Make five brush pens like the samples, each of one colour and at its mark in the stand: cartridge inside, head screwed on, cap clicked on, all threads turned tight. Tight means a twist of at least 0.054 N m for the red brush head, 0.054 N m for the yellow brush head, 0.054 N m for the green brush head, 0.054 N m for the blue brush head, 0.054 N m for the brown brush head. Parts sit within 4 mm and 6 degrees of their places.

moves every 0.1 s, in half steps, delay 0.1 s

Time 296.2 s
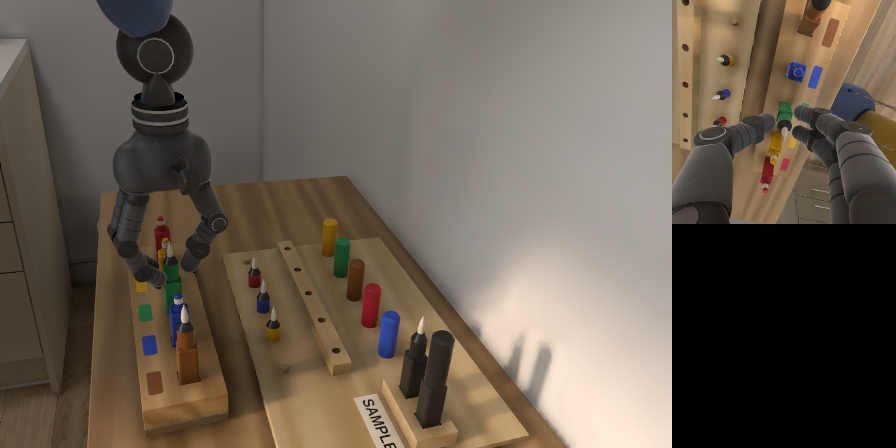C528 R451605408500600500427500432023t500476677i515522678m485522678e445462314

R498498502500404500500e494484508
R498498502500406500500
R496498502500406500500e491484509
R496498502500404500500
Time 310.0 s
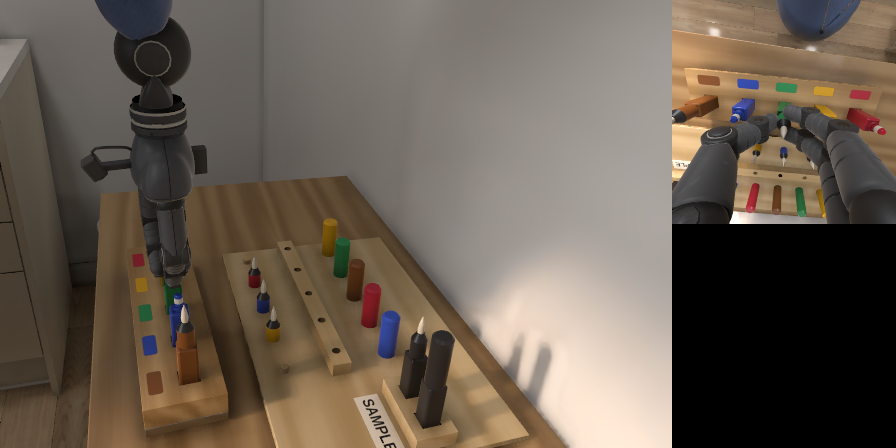C528 R451605407500600500479499598002t500482677i515508676m485507676e450475308

R498498502498596500500t500510498i500496496m500499498
R496498502500598500500t500514497i500494496e506520492
R498498502500596500500t500516495i500490494m500495496
R498498502500586500500t500517494i500486494m500491496
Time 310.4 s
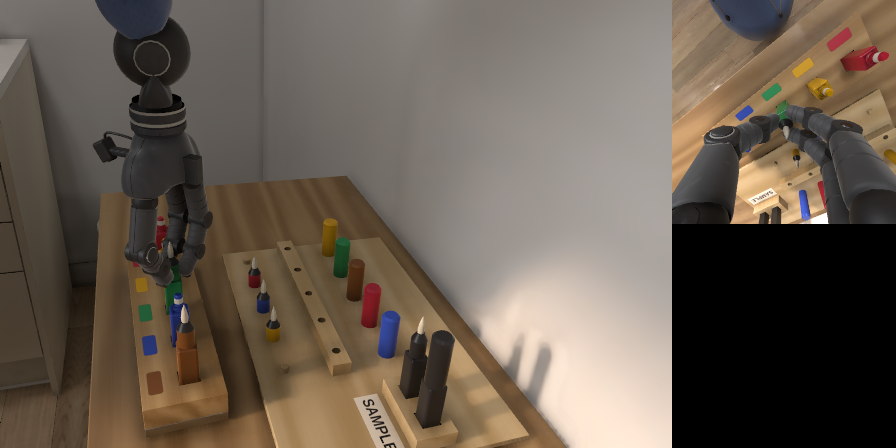C528 R451605407500600500550500587003t500485678i515511676m485510676e452479307

R498500502500572500500t500517492i500486494m500488495e504516494
R498498502500548500500
hold
hold
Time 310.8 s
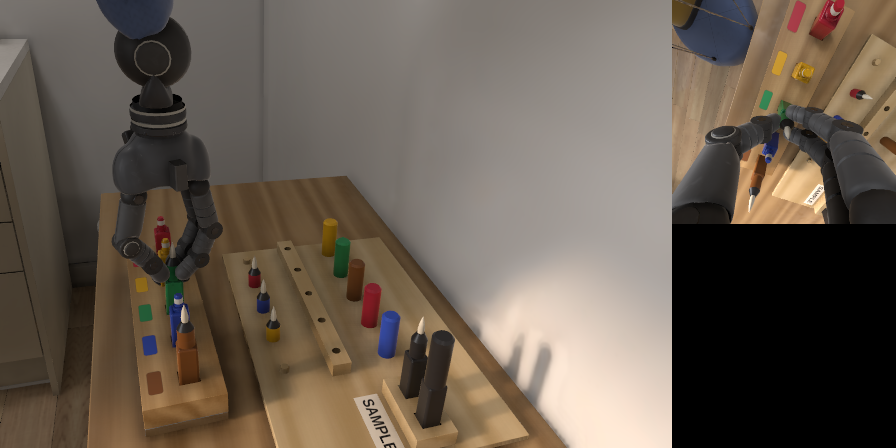C528 R451605407499600500578501563002t500486677i515511676m485510676e452481306

Rt500500499i500495499m500496499
Ri500498500m500498500
Rt500501500i500501500m500501500
Rt500501500i500502500m500502500
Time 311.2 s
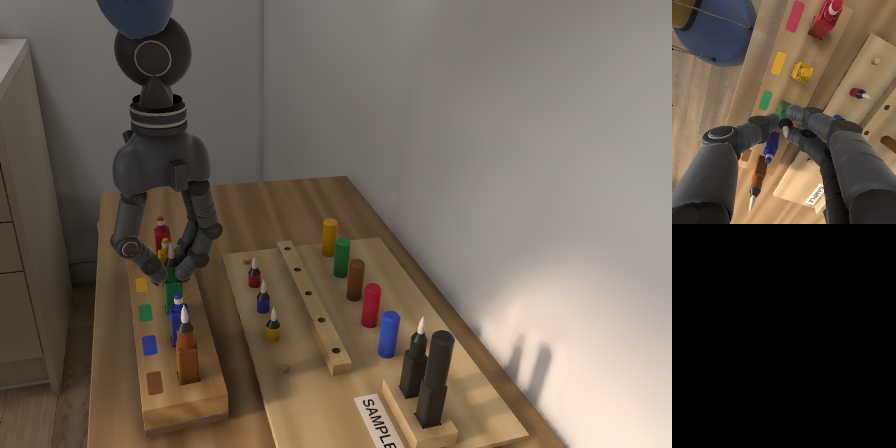C528 R451605407499600500578500563005t500483678i515511677m485510676e452481306

Rt500499500i500503500m500504500
R498498502500496498500t500497500i500504500m500504500
R498498502500468498500t500491499i500510501m500510501
R498498502500438500500t500493499i500512501m500512501
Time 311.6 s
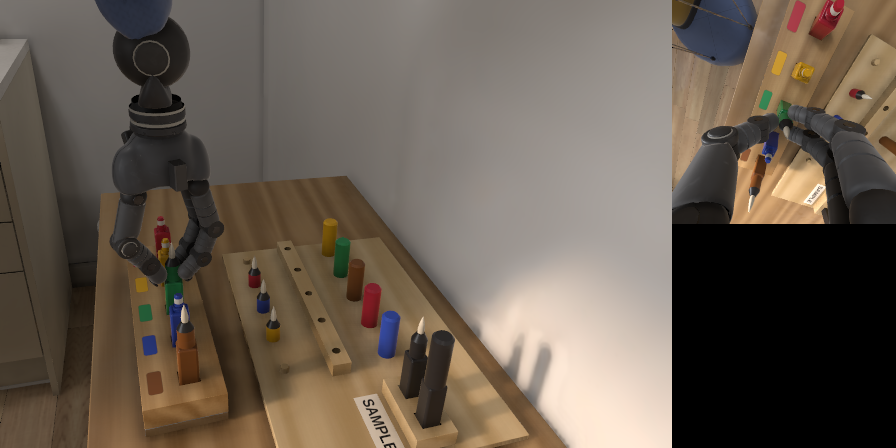C528 R451605407500600500575500567011t500481678i515515677m485514676e452480306

R498498502500418500500t500496499i500507501m500507501e496488504
R498498502500410500500t500500499i500501500m500502501
R498496502500406500500i500498500e494484504
R500496500500406500500
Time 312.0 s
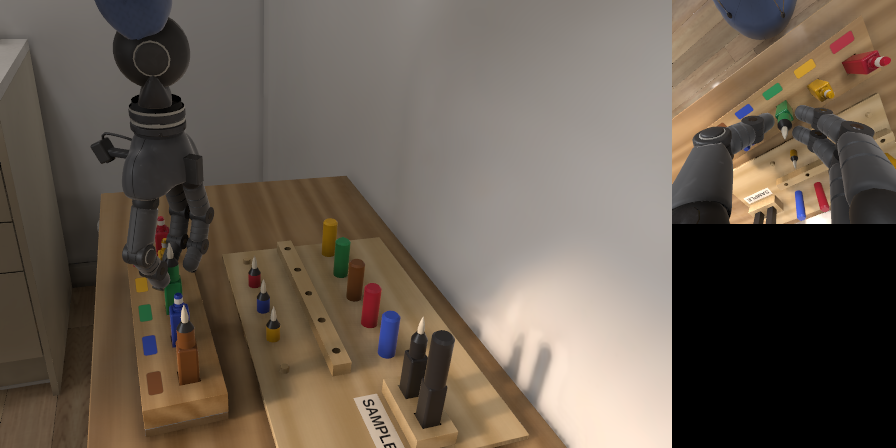C528 R451605407500600500521500598024t500476677i515523678m485523678e451478307

R500496502500404500500e494486504
R498498502500404500500
R498498502500406500500e494486506
R498498502500404498500
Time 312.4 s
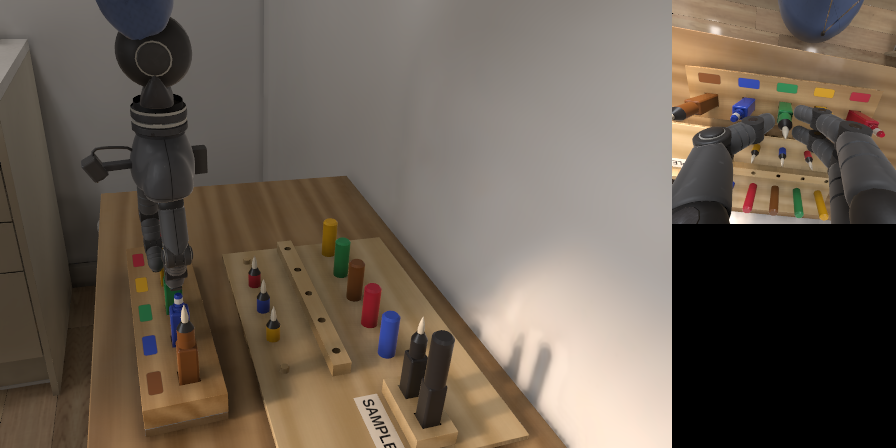C528 R451605407499600500443499582023t500476676i515522678m485522678e449473308

R498496502500404498500e494484508
R498498502500406500500
R500498504500406500500e494486508
R500498502500406500500
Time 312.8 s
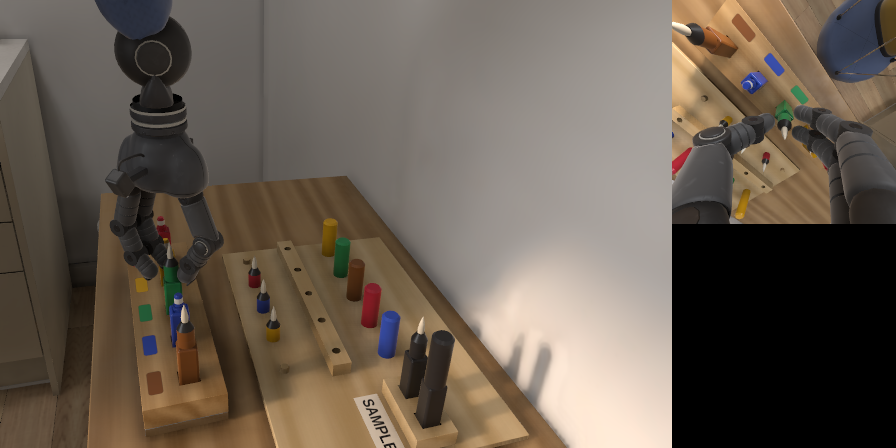C528 R451605407499600500403499523023t500476676i515522678m485522678e448469310

R498496502500404500500e494484508
R498496502500404500500
R498496502500406500500e493484510
R496498502500406500500
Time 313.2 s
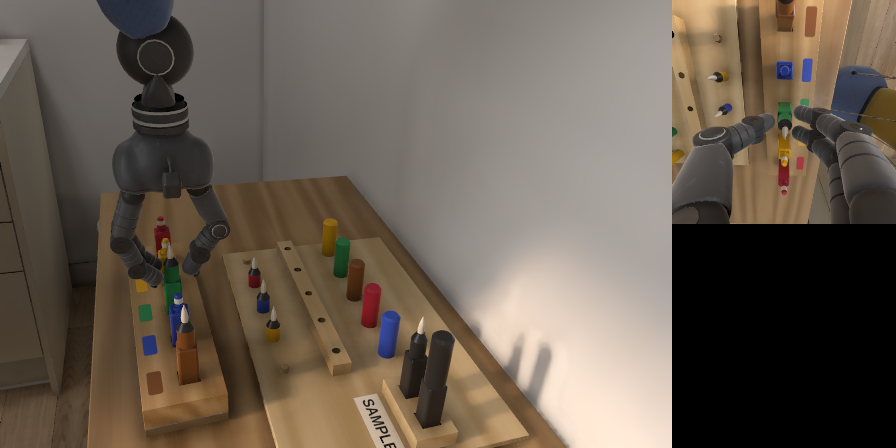C528 R452605407499600500412499453023t500476676i515522678m485522678e446465313

R496498504500404498500e491484509
R498498502500404498500
R498496502500404500500e492482507
R498498502500406500500
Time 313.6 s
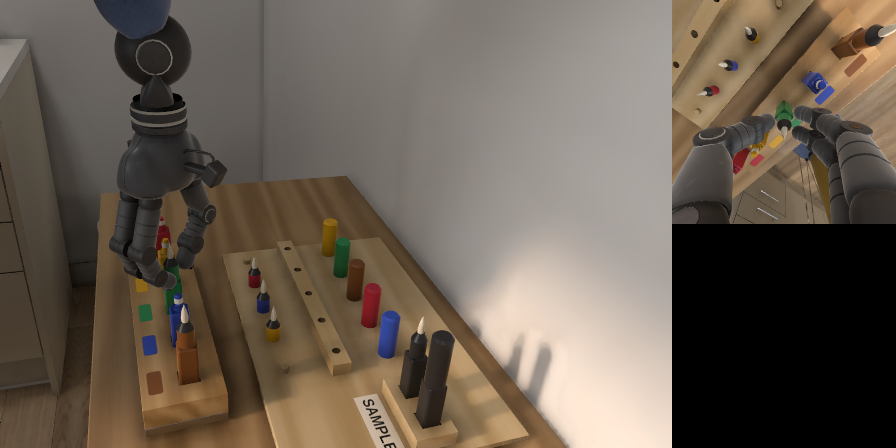C528 R451605408500600500466499406023t500476676i515522678m485522678e444461315

R498498502500406500500e491484509
R496498502500406500500
R496496502500404500500e491482509
R498498500500404500500
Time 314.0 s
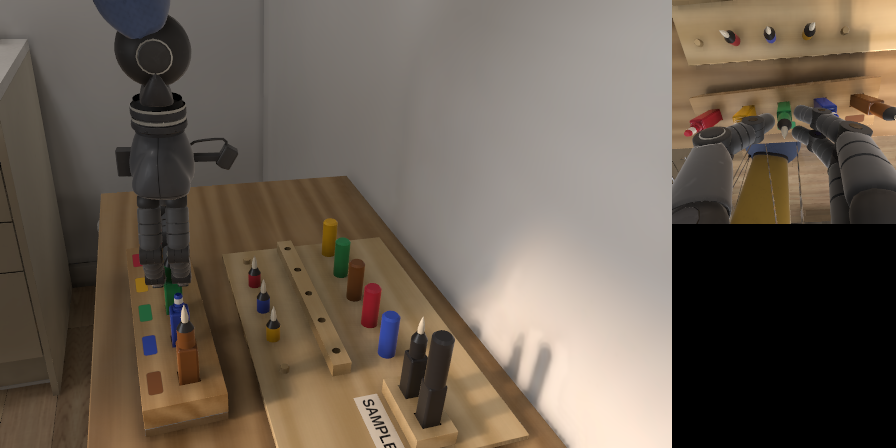C528 R451605408500600500537500407023t500476676i515522678m485522678e442456318

R498498502500406500500e491484509
R498498502500416500500
R496496502500428500500
R496496502500454500500
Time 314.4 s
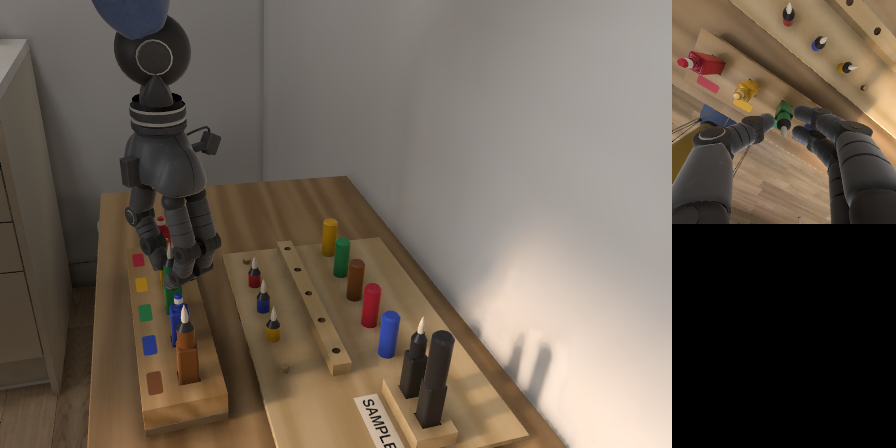C528 R451605408500600500585500447023t500476676i515522678m485522678e440453320

R498498502500482500500
hold
hold
Rt500504500i500497500m500496500
Rt500510500i500490499m500490499
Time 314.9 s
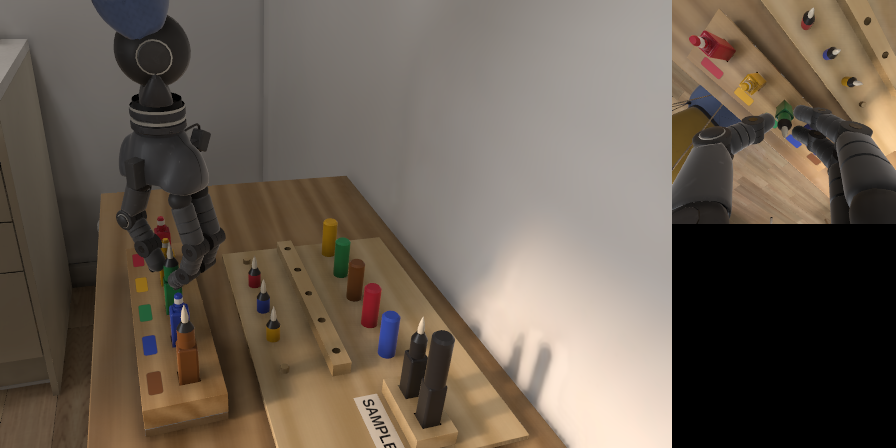C528 R451605408500600500589500454023t500476676i515522678m485522678e440453320

Ri500490499m500490499
Ri500489498m500489498
Rt500503500i500489497m500489497
Rt500505499i500488496m500488496
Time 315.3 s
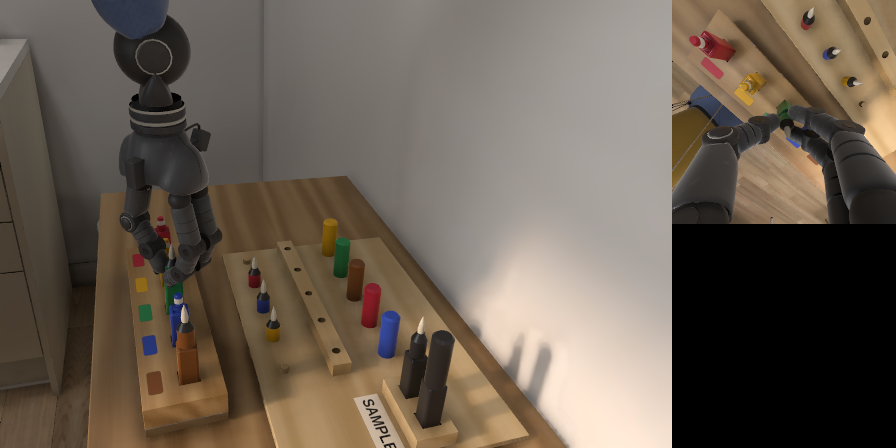C528 R451605408500600500589500454007t500483677i515513677m485512677e440453320

Rt500509498i500488496m500487495
Rt500512497i500488496m500486494
Rt500516495i500487495m500486493
Rt500519493i500486494m500485493
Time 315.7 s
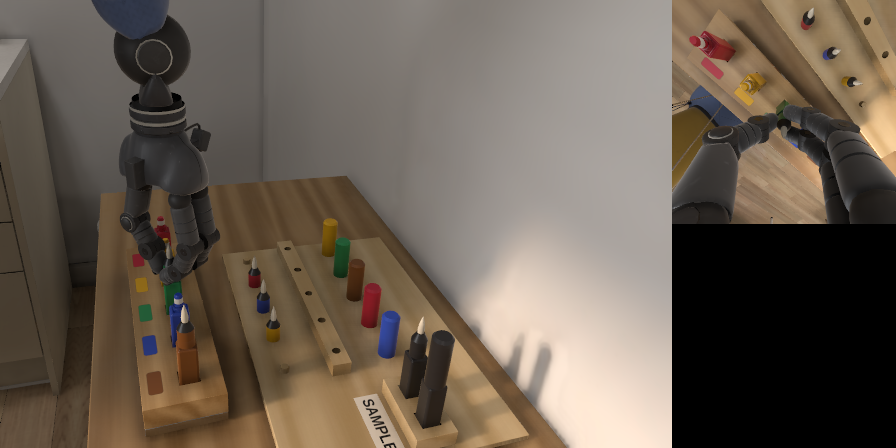C528 R451605408500600500589500454004t500482678i515508676m485509676e440453320

hold
hold
hold
R498498502498530500500e504504500
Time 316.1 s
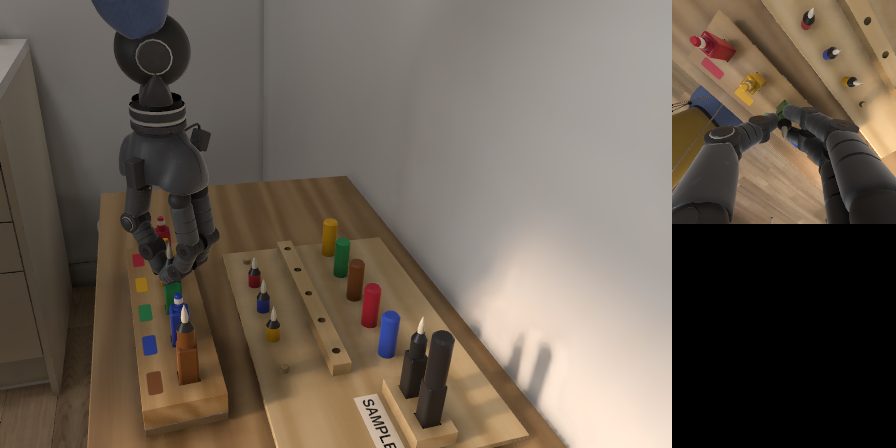C528 R451605408499600500589500454003t500483678i515508677m485509677e440453320

R498498502500564500500
R500498502500582498500e511518489
R500498502498592500500
R498498502498596500500e513522489
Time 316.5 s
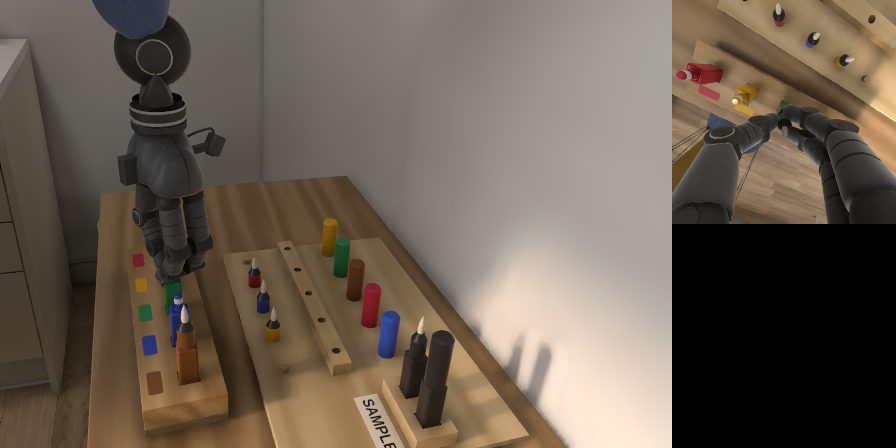C528 R451605408500600500557500418003t500483678i515508677m485509677e442456318

R498498502500594500500
R498498502500594498500e511522487
R498498500498596500500
R498498502498596500500e511520491
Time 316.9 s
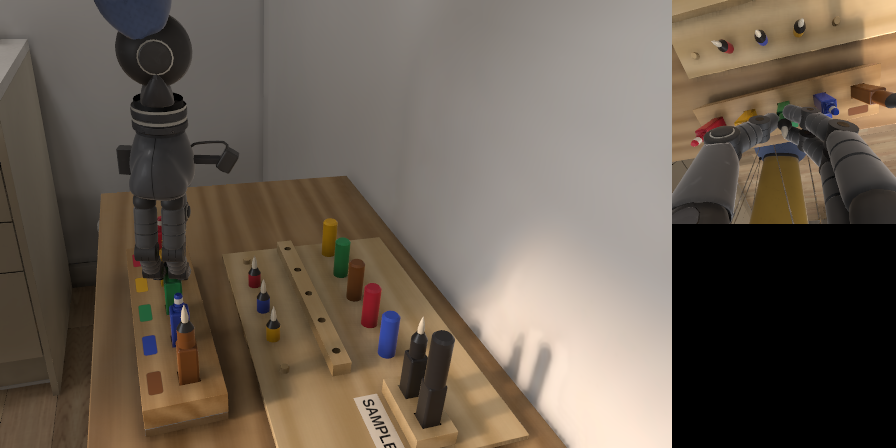C528 R451605408500600500488500401003t500483678i515508677m485509677e444460315

R500498502500594500500
R498498502500594500500e511522487
R498498500500594500500
R498498502498594500500e511520491
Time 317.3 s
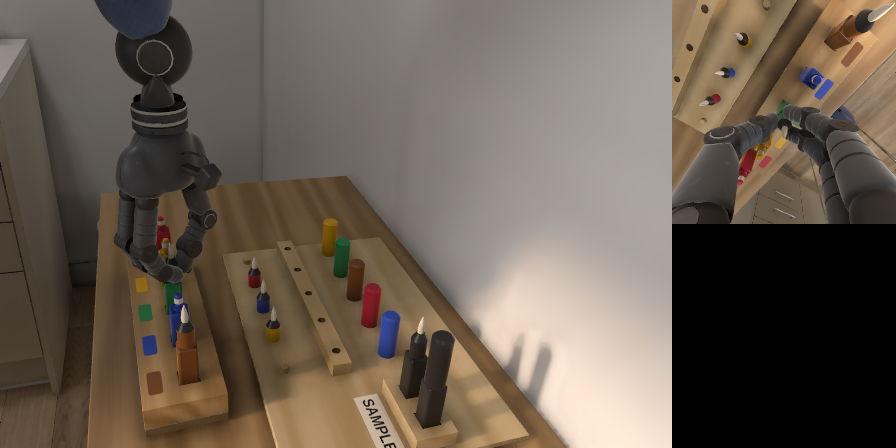C528 R451605408500600500425500434003t500483678i515508677m485509677e446465312

R498500502498594500500
R498498502500594500500e509520491
R498498502500592500500
R496498502500592502500t500505497i500497498m500495498e509522491
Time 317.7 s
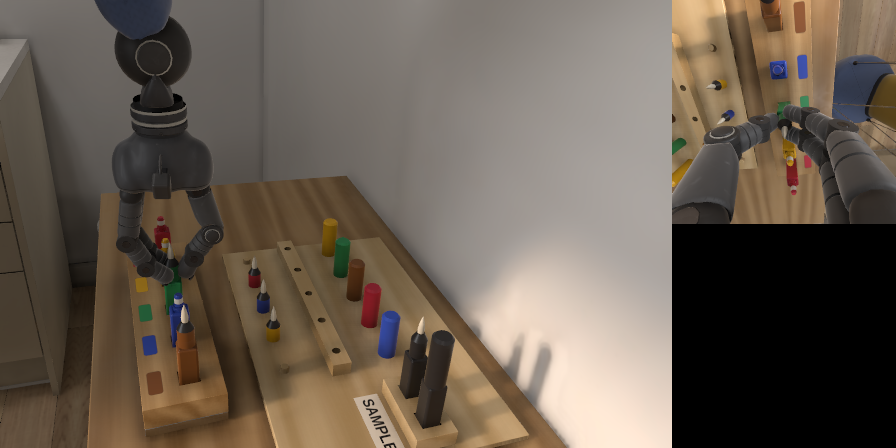C528 R452605408500600500400500499003t500483678i515508677m485509677e448468311

R498498502500590502500t500508495i500496497m500493496
R498498502500580500500t500510494m500491495
R498498502500562500500t500514492i500495496m500489494e504514492
R498498502500534500500t500517492i500494496m500485493
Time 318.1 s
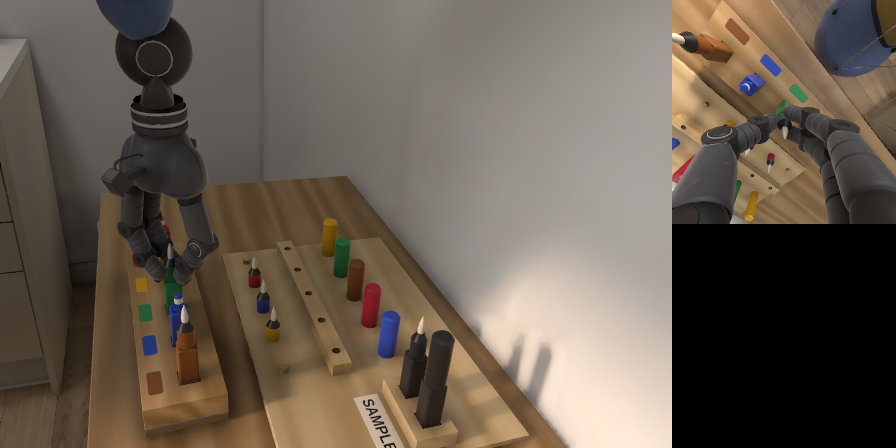C528 R451605407500600500419500558004t500482677i515508676m485510676e449472309

Rt500519492i500493496
hold
hold
R498496502500522500500t500503501i500499501m500494499
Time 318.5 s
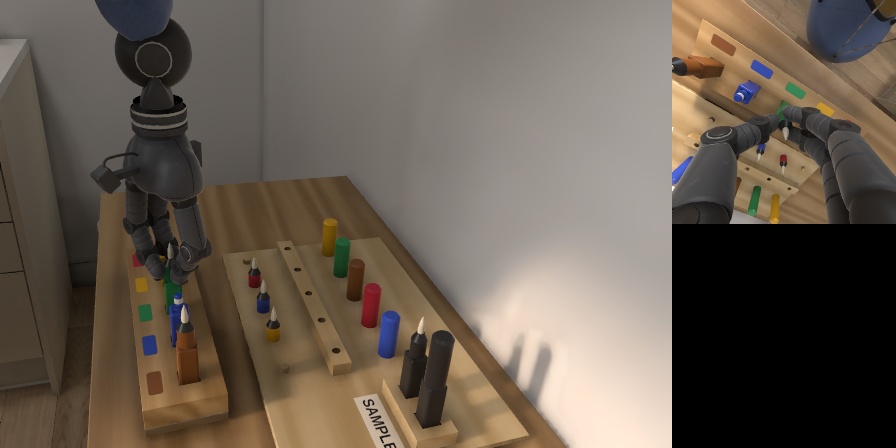C528 R451606407500600500424499565002t500484676i515507675m485510676e449472309

R496496502500546500500t500505501i500498501m500491497
R496496502498558500500t500507500i500496501m500487495e506512496
R498498502498562500500t500511498i500496500m500486493
R498498504500564500500t500514495m500485493e504514494
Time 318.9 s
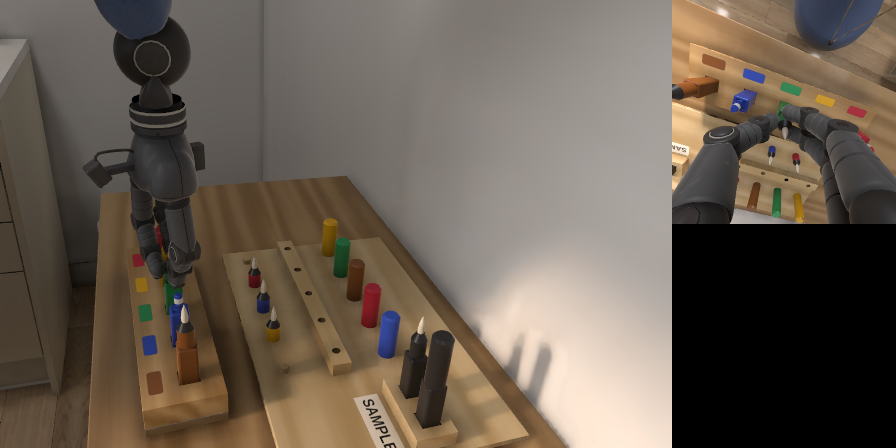C528 R451605407500600500451500587003t500482679i515505676m485511677e450474309

R498498502500562500500t500517492i500499498
R498498502500558500500
R498498502500548500500
R498498502500528500500t500502498i500506501m500490496e502504496
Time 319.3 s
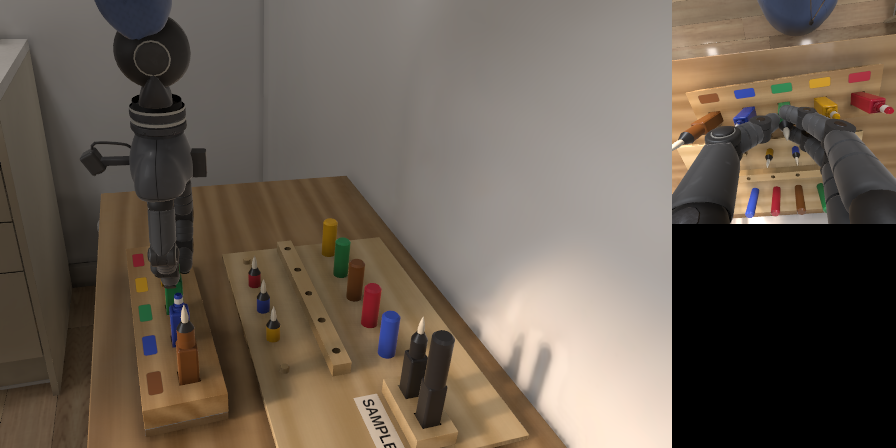C528 R451605407500600500494500600000t500485678i515503674m485512677e451477307

R498496504500510500500t500502497i500509502m500485494
Rt500504496i500511503
R498498502t500507495i500512503
Rt500511495i500508503m500485493
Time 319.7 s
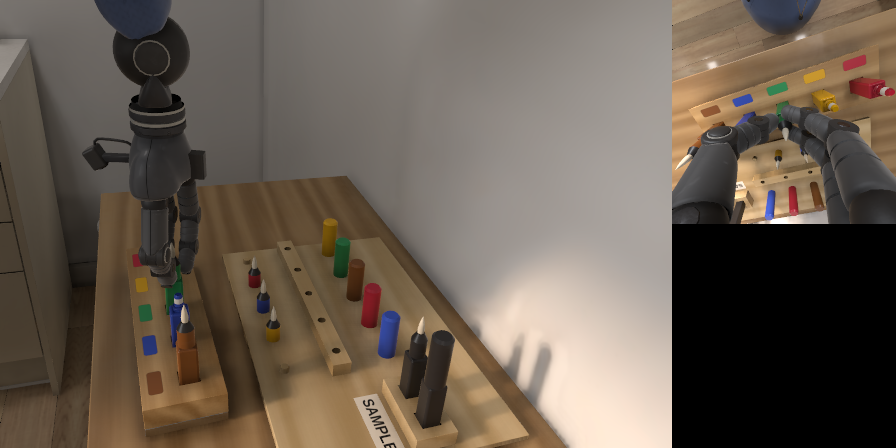C528 R451605408500600500502500600005t500482677i515508675m485511677e451476308

Rt500515495i500500501m500485493
Rt500503502i500489498m500499500
Rt500502503m500506502
Rt500502503i500488496m500511504
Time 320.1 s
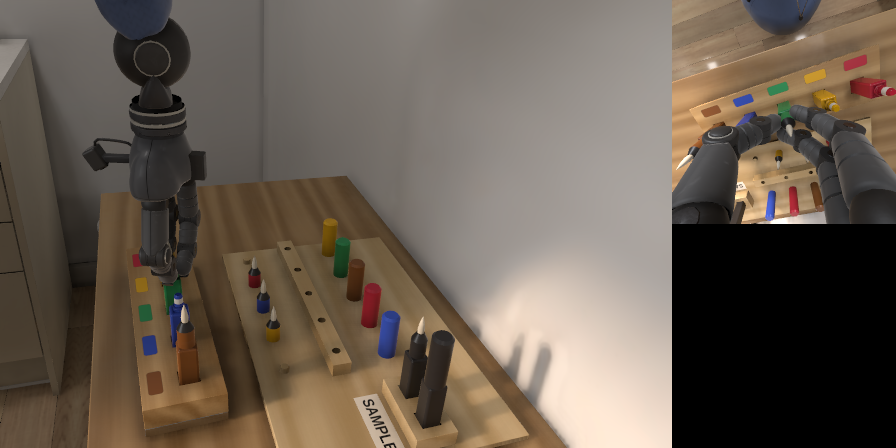C528 R451605407500600500502500600000t500486676i515516678m485501673e451476308

Rt500504501m500514505
Rt500505499m500515506
Rt500507495
Rt500504497i500494498m500501501
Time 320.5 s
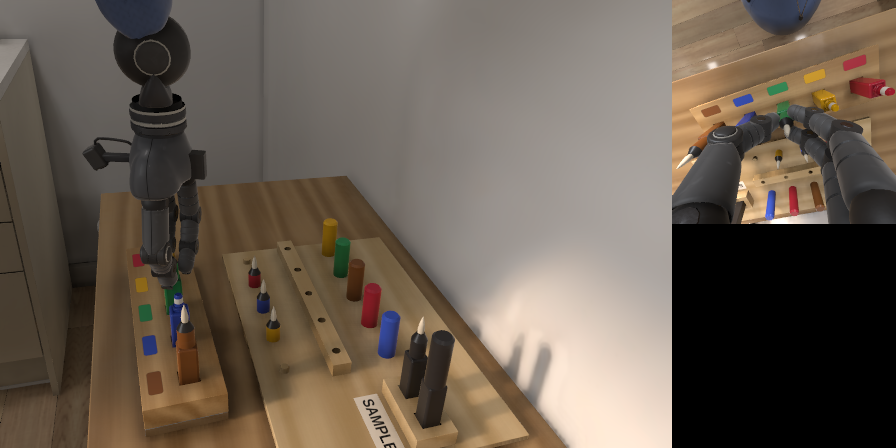C528 R451605407500600500502500600008t500484680i515514678m485516679e451476308

Rt500501500i500498500m500495498
Rt500499501i500501500
Rt500497501i500502500m500498498
Rt500496500i500504499m500502499
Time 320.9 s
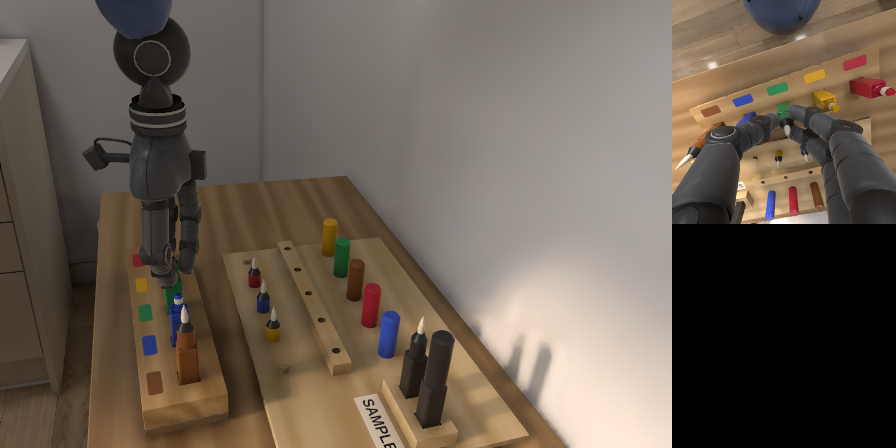C528 R451605408500600500502500600009t500483679i515515679m485513678e451476308

Rt500494500i500505500m500505500
Rt500491498i500510499m500511500
Rt500495498i500505500m500508501
Rt500498498m500504501
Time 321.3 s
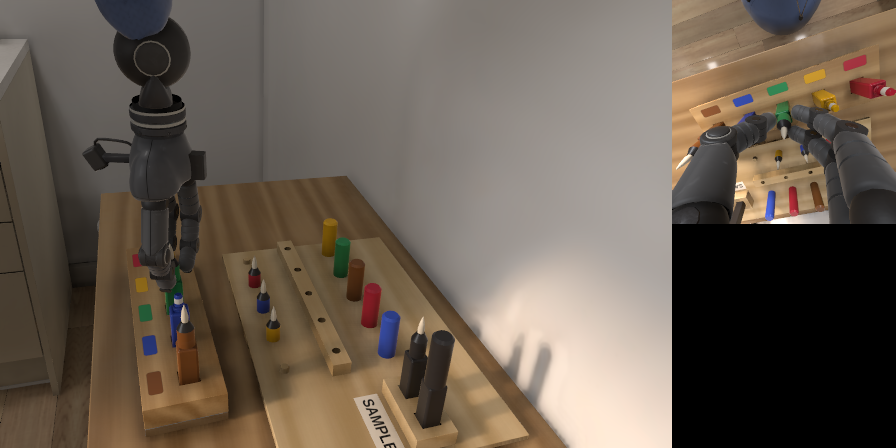C528 R451605407500600500502500600024t500475678i515522678m485520678e451476308

Rt500501499
hold
Rt500501500
hold
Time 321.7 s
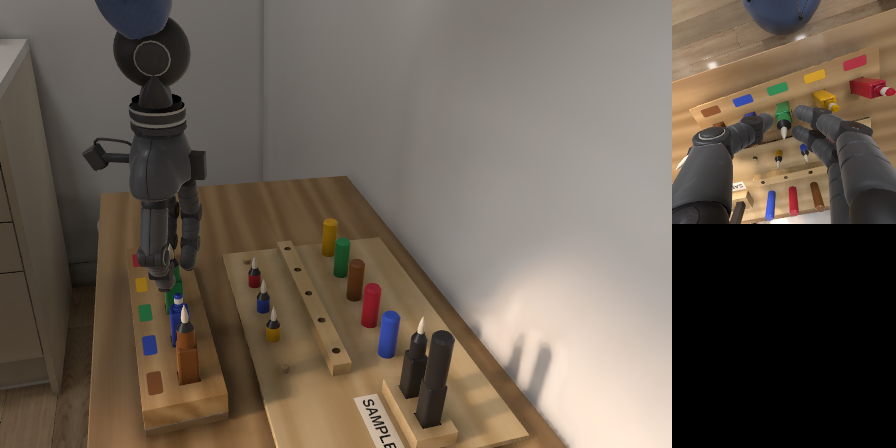C528 R451605407500600500502500600025t500475677i515523678m485522678e451476308

hold
hold
hold
R498492502
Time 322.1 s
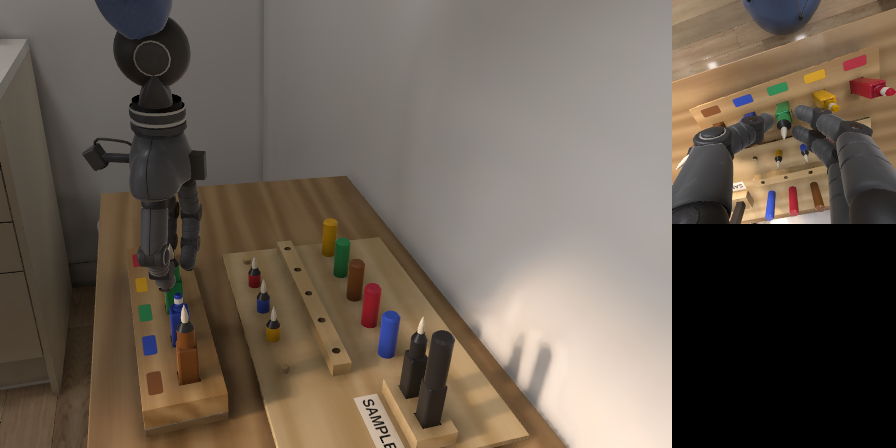C528 R451605407500600500502500600025t500475677i515523678m485522678e451476308

R498478502
R498456502
R498424502
R504412504500490500500e469450488
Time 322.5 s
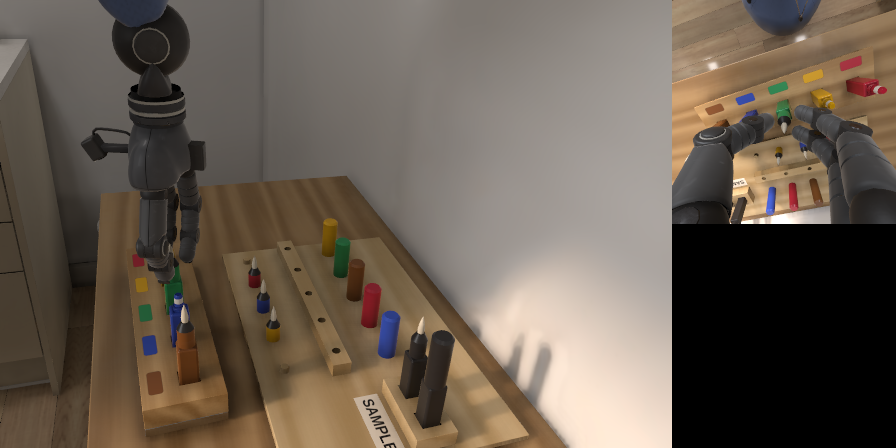C528 R451601408500600500502500600024t500475677i515523678m485522678e449474307

R523440513500458500500e480462505
R541472523498430500500e495478522
R549496525498418500500e502490530
R549508525500416500500e504494530
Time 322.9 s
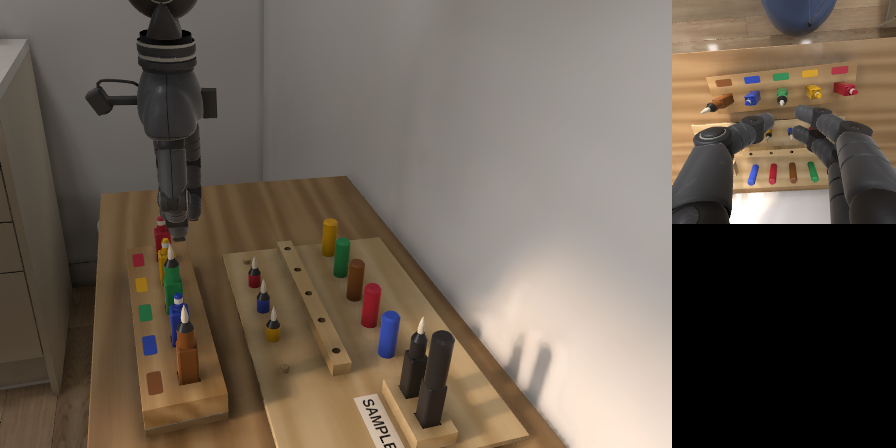C528 R456588410500600500473500596024t500475677i515523678m485522678e445465308

R547516525500416500500e500484540
R547520525500414498500e501484546
R547530525500414498500e509498545
R547544525500416498500e515512543
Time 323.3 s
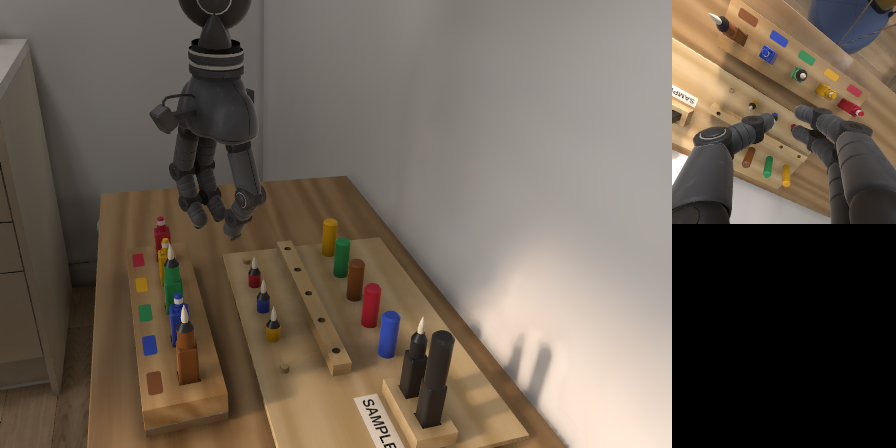C528 R469592416499600500416500554024t500475677i515523678m485522678e445461320

R543556523500424498500e520522541
R535560518500438498500e522528537
R523556513502454500500e520528527
R511548509502472500500
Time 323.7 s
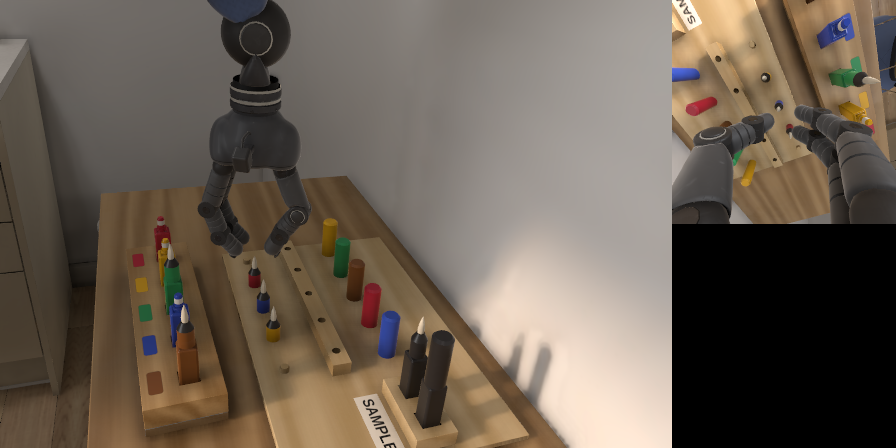C528 R478605420499600499400499504024t500475677i515523678m485522678e449466329

R506532504500486498500
R500518502500494498500
R498506502
hold
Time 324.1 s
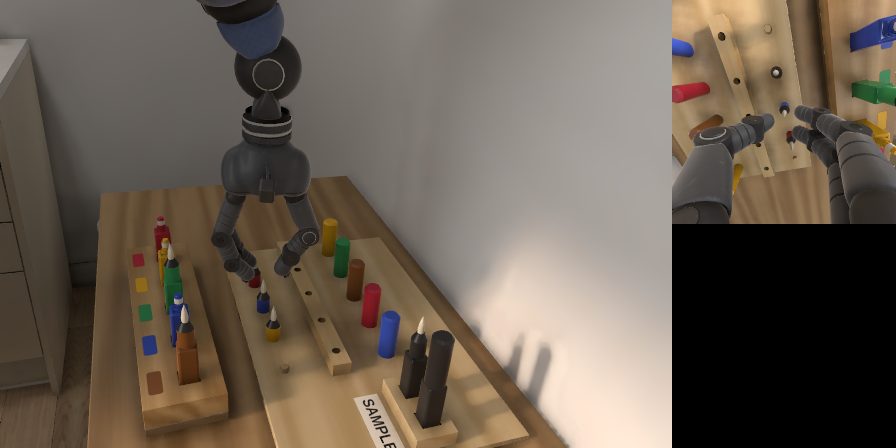C528 R479611421499600500400499494024t500475677i515523678m485522678e451469330

R498498502
hold
hold
R498510502
R498524502
